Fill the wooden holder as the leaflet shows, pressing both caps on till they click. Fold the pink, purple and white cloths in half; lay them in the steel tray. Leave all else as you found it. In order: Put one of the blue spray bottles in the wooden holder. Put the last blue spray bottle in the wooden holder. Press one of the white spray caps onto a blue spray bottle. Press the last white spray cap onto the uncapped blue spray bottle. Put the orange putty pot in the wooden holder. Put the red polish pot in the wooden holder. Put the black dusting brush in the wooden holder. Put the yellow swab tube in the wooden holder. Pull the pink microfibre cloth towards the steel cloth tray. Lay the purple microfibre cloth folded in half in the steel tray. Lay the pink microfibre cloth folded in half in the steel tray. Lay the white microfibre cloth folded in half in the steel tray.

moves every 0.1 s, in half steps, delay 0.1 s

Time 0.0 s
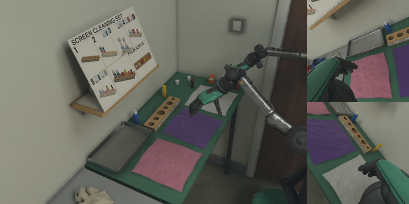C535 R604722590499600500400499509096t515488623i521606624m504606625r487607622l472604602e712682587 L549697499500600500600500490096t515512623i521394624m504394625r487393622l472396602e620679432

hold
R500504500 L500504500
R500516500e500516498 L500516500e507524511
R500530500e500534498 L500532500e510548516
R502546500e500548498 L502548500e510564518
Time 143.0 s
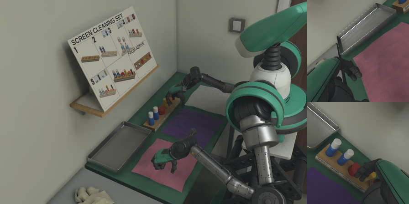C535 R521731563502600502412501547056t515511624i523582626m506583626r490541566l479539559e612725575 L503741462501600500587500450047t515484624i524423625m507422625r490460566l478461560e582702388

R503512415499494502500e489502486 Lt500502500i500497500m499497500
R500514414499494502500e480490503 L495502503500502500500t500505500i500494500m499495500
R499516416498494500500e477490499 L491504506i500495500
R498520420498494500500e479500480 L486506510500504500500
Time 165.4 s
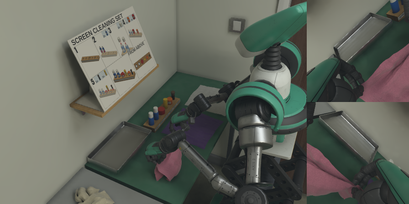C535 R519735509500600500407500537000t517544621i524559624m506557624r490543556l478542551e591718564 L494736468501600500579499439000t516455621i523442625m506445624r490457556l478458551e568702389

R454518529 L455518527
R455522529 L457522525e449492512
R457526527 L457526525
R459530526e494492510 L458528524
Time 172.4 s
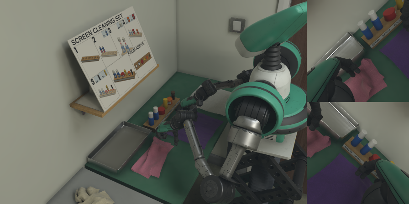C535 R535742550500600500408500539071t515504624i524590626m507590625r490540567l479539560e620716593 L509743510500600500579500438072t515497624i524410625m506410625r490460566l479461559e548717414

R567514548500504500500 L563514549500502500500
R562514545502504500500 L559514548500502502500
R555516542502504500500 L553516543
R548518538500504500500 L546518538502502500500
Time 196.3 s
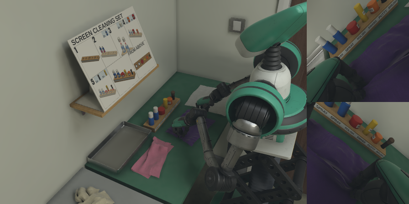C535 R557756570500600500417500556000t516538626i525552626m507552627r491540558l479540552e650707602 L525759535499600501575502434002t515465624i525450625m505444622r490457556l478458551e555729435

R498490500 L502494500
R500486500r499501499 L501488498t502478492
R500484500r500502499 L501484498
R500484500500496500500 L498480500
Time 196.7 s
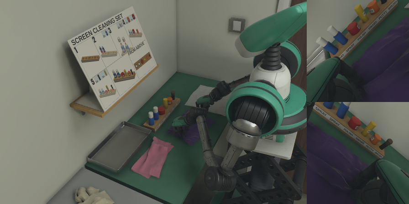C535 R557754570500600501417499556000t516539626i525552626m507552627r490541557l478541551e650707602 L525757535499600501575501434000t516462624i525450626m505444622r490457556l478458551e555729436

R500482500500494500500 L500478502
R500478500500490500500 L502474500m500505499
R502474500498490500500e502476518 L504472499498498500500
R502470501498490500500 L505470497498496500500
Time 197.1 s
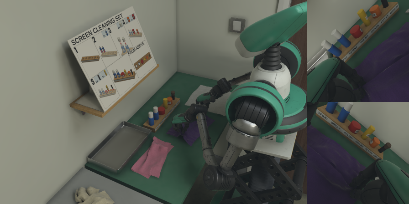C535 R557749570500600500414499551000t516539626i525552626m507552627r490543556l478541551e651703605 L526752534499600500575501434000t516462624i525449626m505444623r490457556l478458551e553729437

R503470503500488500500 L507470496i495513495
R501468504500488500500 L509468494500496498500
R502470501500488500500 L511466493500496498500t502479492
R500478500498492500500 L513464493498496499500i497514494
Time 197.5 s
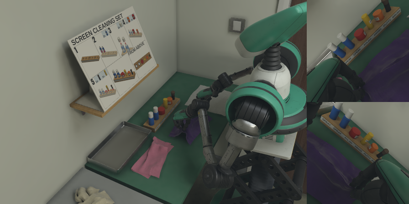C535 R557743570499600500410499544000t516539626i525552626m507552627r490543556l478541551e651698608 L528745533500600500577500436000t515463624i522450626m505445623r490457556l478458551e553730439

L513466493498496500500
L507480494
Lm500505497
R500498500 L500500500
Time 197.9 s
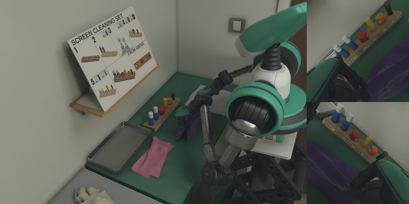C535 R557742570499600499409500542000t515539626i525552626m507552627r490543556l478541551e652697608 L529741532500600499578500438000t516462624i525450626m506445623r490457556l478458551e553730441

hold
Lt501478491m500505498
R500500500
hold
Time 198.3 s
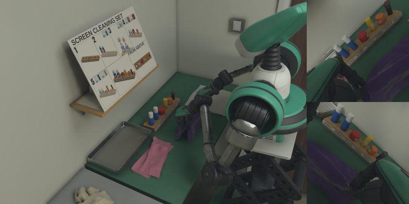C535 R557742570500600499409500543000t515539626i525552626m507552627r490543556l478541551e652697608 L529741533500600499578500438000t516462624i525450626m506445623r490457556l478458551e553730441

hold
R497496503500498498500 L500494500
R493492506500496498500 L498488500500500498500
R491486506500494498500 L498482500
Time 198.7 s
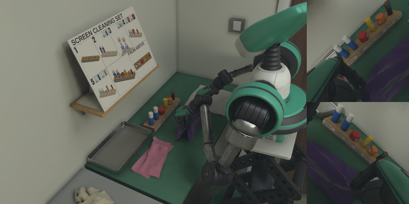C535 R556741571500600499409501541000t515539626i525552626m507552627r490543556l478541551e651697608 L529740533500600499578499438000t516462624i525450626m506445623r490457556l478458551e553730442

R489482507499494496500 L498478500500500498500
R490476509499494496500 L499474502500500498500
R488474509499494496500 L496472501500498498500
R487470507 L496470501498498499500e484492520
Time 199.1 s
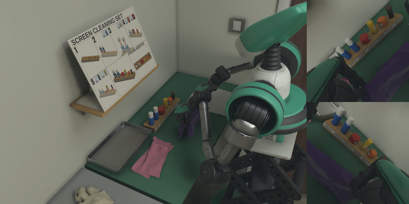C535 R554737573503600499407503537000t515539626i525552626m507552627r490543556l478541551e649696609 L529735533501600499579498438000t516462624i525450626m506445623r490457556l478458551e551729445

R489468505500498498500 L497468503497500497500
R489466507500500498500 L497470503
R491466504 L496472501499500496500
R493466504500500498500 L496474501500498498500
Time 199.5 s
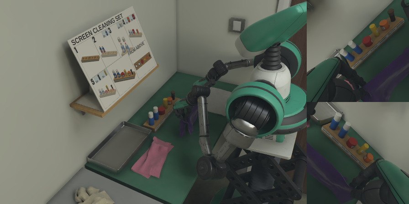C535 R552730574504600499407504537000t515539626i525552626m507552627r490543556l478541551e645696610 L528729533504600497579496438000t516462624i525450626m506445623r490457556l478458551e548728450

R495468503 L498476500
R495474503 L498482500
R496482501 L499484502500500498500
R498490500
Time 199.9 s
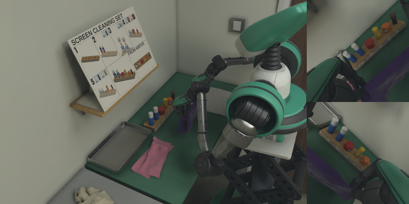C535 R551725574505600499407505537000t515539626i525552626m507552627r490543556l478541551e643695611 L527725533504600497579495439000t516462624i525450626m506445623r490457556l478458551e547727452

hold
hold
hold
hold
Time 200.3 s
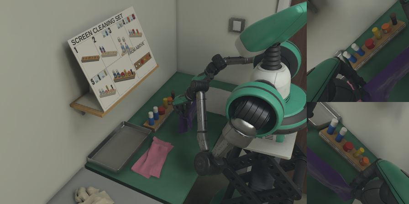C535 R551724574505600499407505537000t515539626i525552626m507552627r490543556l478541551e642695611 L527725534505600497579494439000t516462624i525450626m506445623r490457556l478458551e547727453

hold
hold
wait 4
R495498497 L495498495
R490496494 L490498492
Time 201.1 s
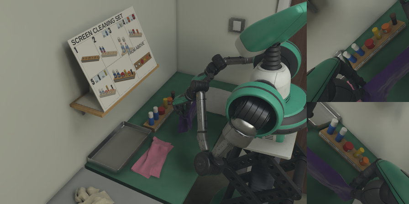C535 R551724574505600499407505537000t515539626i525552626m507552627r490543556l478541551e642696611 L527725534505600497579494439000t516462624i525450626m506445623r490457556l478458551e547727453

R486496491 L486496491
R483496490 L484496492
R481496488 L481496488500500502500
R478494487 L480498486
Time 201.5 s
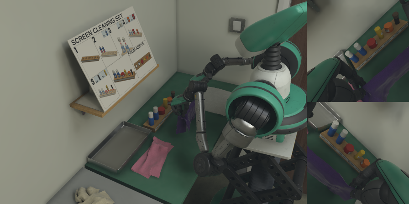C535 R548723573505600499407505537000t515539626i525552626m507552627r490543556l478541551e637698610 L524724532505600497579495439000t516462624i525450626m506445623r490457556l478458551e546727451

R478494485 L478496485
R475494483500502502500 L475496483
R473496482 L473496482
R471496480 L471496480500500502500
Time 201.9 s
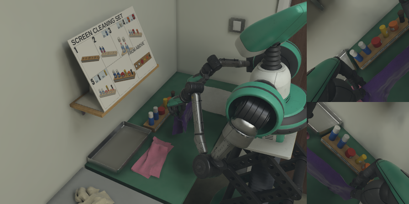C535 R544722570504600499407505537000t515539626i525552626m507552627r490543556l478541551e632701608 L520723529504600497579495439000t516462624i525450626m506445623r490457556l478458551e545726449

R470496476 L468496479
R468494477 L467496475
R467496473500500502500 L466498471
R466498469 L464498471500500502500
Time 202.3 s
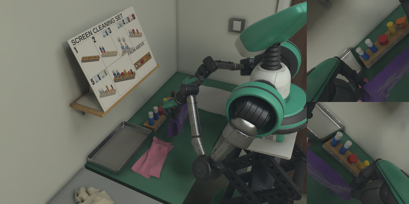C535 R537721565504600499407504538000t515539626i525552626m507552627r490543556l478541551e620704604 L513723524503600497579496439000t516462624i525450626m506445623r490457556l478458551e544725444

R463498466 L464498468
R461498464500500502500 L463498464500500502500
R460498460 L460500460
R459500458 L459500456502500501500
